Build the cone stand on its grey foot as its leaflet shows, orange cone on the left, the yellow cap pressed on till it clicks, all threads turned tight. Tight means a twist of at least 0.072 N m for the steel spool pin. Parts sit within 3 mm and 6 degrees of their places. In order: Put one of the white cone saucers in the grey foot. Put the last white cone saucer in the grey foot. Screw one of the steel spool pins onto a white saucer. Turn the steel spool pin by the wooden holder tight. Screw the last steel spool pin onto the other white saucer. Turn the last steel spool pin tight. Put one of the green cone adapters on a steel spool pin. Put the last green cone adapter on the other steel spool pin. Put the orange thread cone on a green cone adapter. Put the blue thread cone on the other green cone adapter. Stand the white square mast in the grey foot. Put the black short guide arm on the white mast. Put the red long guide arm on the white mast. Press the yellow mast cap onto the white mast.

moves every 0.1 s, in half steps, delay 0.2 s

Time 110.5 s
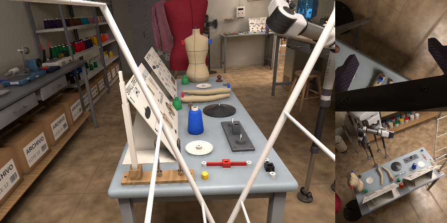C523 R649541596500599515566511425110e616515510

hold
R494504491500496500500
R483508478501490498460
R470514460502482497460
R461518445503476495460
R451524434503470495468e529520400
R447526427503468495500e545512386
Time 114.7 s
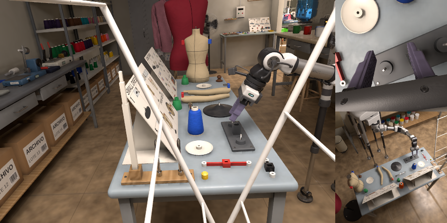C523 R548591442449586506514501599050e665564446

R425522465501466510500
R420524474499466509500
R418526484498466511500
R420530495498470511500
R430532506498476511500
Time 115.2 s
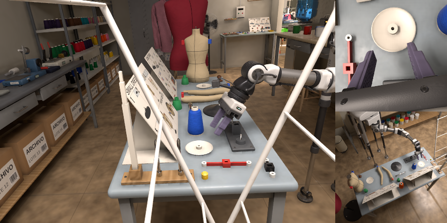C523 R529598434443582490484500599050e652563453

R448530512497482508500
R469528512
R486518508501496503500
hold
R498500503
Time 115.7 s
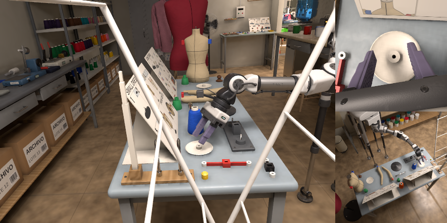C523 R520605435441579484473500596050e643565460

R499500502
hold
R500508500
R500518500497500501486
R499524497
R498522499499500502500
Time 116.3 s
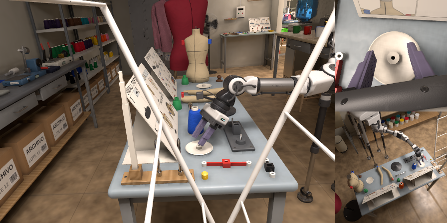C523 R520606435441579483473500596050e643566460

R500516500
R500514500
R501510498
hold
hold
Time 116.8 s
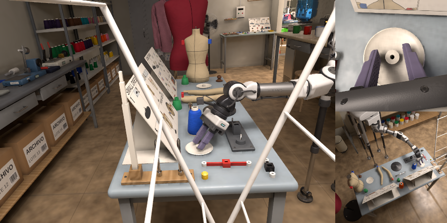C523 R520611435440578483473500596036e643568461

R500500500500500500464
hold
hold
hold
hold
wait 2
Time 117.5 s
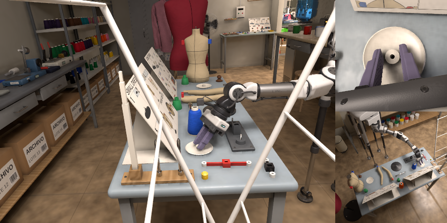C523 R520611435440578483473500596021e643568461

hold
R502480501500498500500e501498498
R503462499500494500500
R510452499500484500500
R518454497500474500500
R524458496500468500500
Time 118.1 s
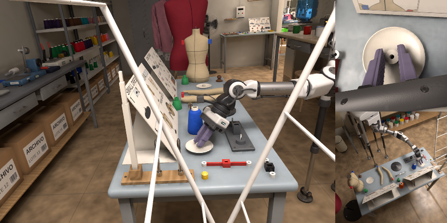C523 R520606435441578481470500595021e644566460

R529460495500464500500
R534462498500462500500
R542460498500462500500
R552460499500462500500
R559464499498462499500
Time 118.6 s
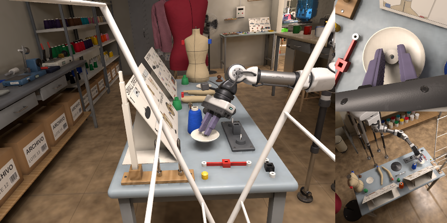C523 R528596434449578464443500582021e647563456

R564472500499462497500
R564478502501464498500
R563488501500464500500
R560496502500462500500
R556506502501462498500e508498495
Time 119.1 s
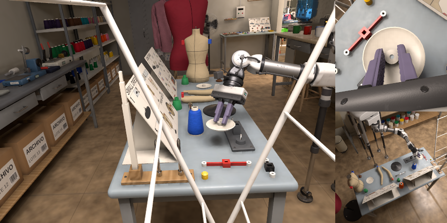C523 R543588435463578450420500560021e652561452

R551512501501462498500e506486494
R546520502501466498500e504480493
R537526502501472498500e504478493
R525532501501482498500e503482495
R514528500500490500500e503480495
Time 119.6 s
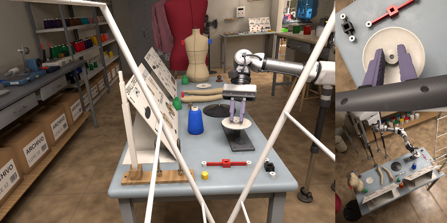C523 R557591435480578441405500531021e654558451

R506520501e502488497
hold
hold
hold
R500504500501500498500
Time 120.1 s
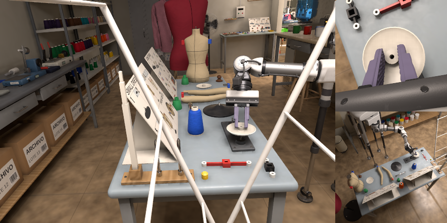C523 R559596436484578440403500525021e655556450

R502510501
R502514501
R502514501498500499500
R500512500
R500508500
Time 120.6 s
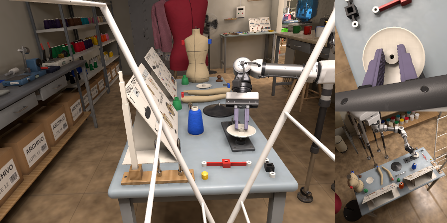C523 R559598436485578440403501525021e655557450

R500508500
R500508500
R500514500
R500518500
R500520500
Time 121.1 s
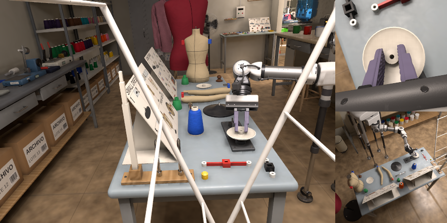C523 R559601436485578440403501525021e655558450

R500516500
R500516500
R500514500
hold
R500502500
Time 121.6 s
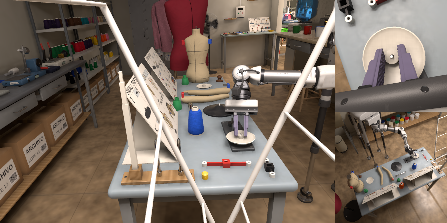C523 R559605436485578440403501525021e655560451

hold
hold
R500502500500500500515
hold
hold
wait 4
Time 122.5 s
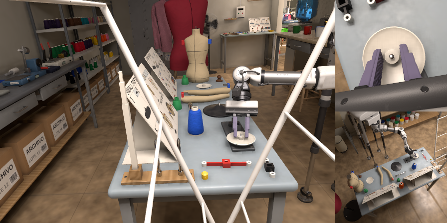C523 R559606436485578440403501525036e655561451

hold
R504482512
R506466528
R508456552500506500500
R504460573500512500514e493474500
R500468594500520500500e489474503
R498478609501526498500
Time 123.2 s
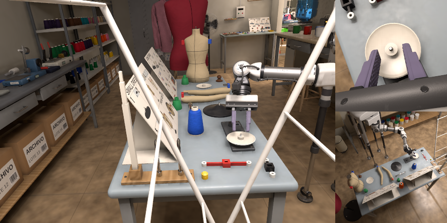C523 R560598445482578440404501529036e654557450

R497488616501530498500
R494492616502532501500
R494494616502532501500
R493496618501534498500
R493496618501534498500
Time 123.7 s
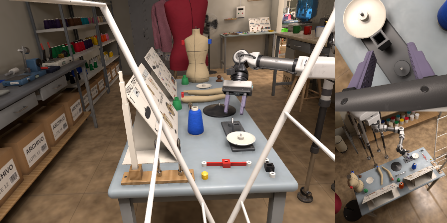C523 R559595474468578447415500553050e650555453

R493498618500534500500
R493496618502532501500
R493496618502534501500
R493494618500534500500
R494494619500534500500
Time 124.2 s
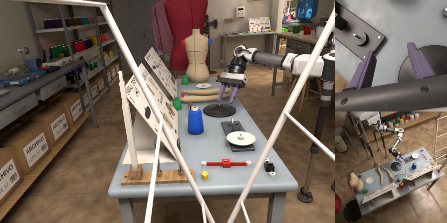C523 R556594505454579459434500575050e640554460

R494494619500534500500
R494494619503534499500
R494496619503534499500
R496496620502534501500
R496498620500534500500
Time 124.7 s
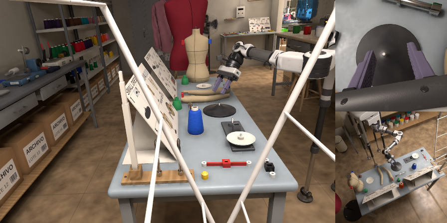C523 R554592532445579473457500590050e629553472

R496498620500534500500
R496500620500534500500
R497502618502534501500
R499506619502536501500
R499508619500536500500
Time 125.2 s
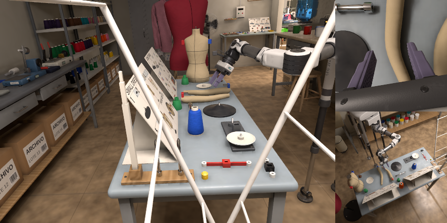C523 R552592566439579493488500599050e619553487

R499512619500536500500
R499512619502534501500
R500516618503534499500
R500518618501534498500
R500522618500536500500
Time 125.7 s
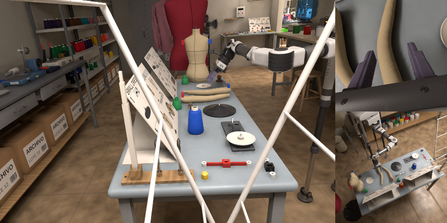C523 R551594593439579510516500599050e612554504

R499524615502534501500
R499528600502530501500
R502530581502524501500
R501530555500516500500
R500528531500510500500
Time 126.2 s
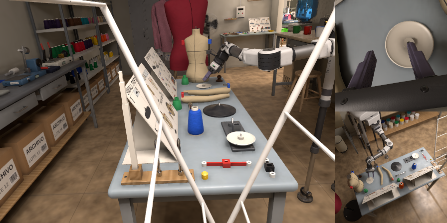C523 R551601623445579528545500589050e609557522

R498516511
R501506503
R500500500
hold
R498502499
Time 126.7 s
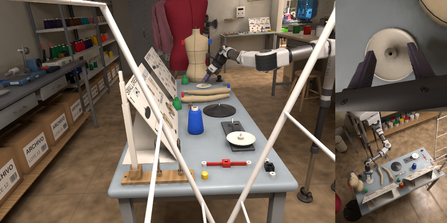C523 R550605628446579530549500587050e610558525

R489512498502500501500
R482524498502500501486
R485528498
R494520501
R500514500
R500512500
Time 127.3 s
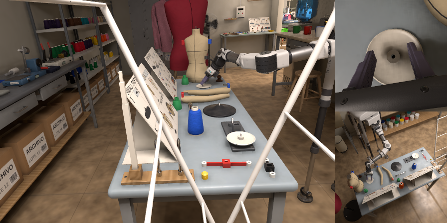C523 R548609627446579531549500587045e610561526

hold
hold
hold
R502500501500500500464
hold
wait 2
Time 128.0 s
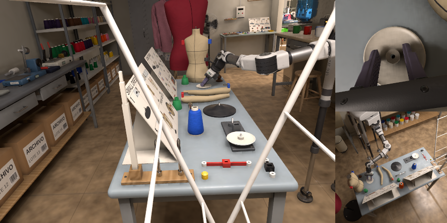C523 R548611627446578531549500587036e610562526

hold
hold
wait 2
R499482497
R498460492500498500500
R496442469500490500500
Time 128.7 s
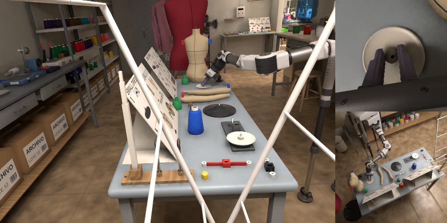C523 R548610627446578531549500587021e610561526

R494436442500482500500
R492442418500476500500
R492448403500470500500
R493458394500466500500
R493464390498466499500
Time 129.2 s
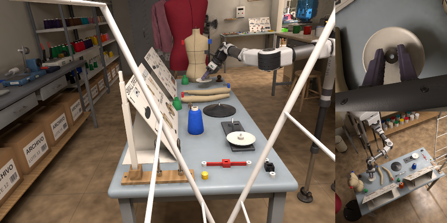C523 R547595609441578520531499595021e610555515

R494470388498466499500
R495474386500464500500
R496478385500462500500
R497484383498462499500e520486442
R502488383498462499500e521486443
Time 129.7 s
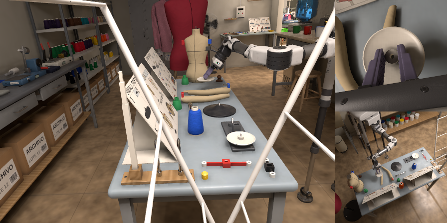C523 R547588580438578501501499600021e614551498

R505494383500462500500
R506500384500464500500
R506500384500464500500
R511504384498464499500
R511506384498464499500
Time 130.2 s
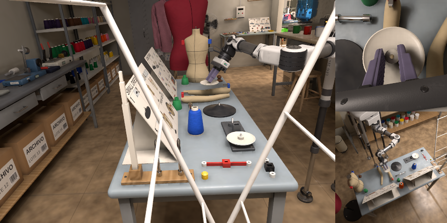C523 R548587553440578483472499596021e621550483

R512508385500466500500
R512506385501466498500
R512506385501468498500
R511504387498468499500
R511506387498470499500
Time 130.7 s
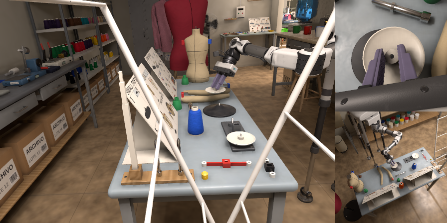C523 R552588524448579467445499584021e631551469

R511506387500470500500
R512506385500470500500
R511506387500472500500
R513508388498472499500
R512512390500472500500
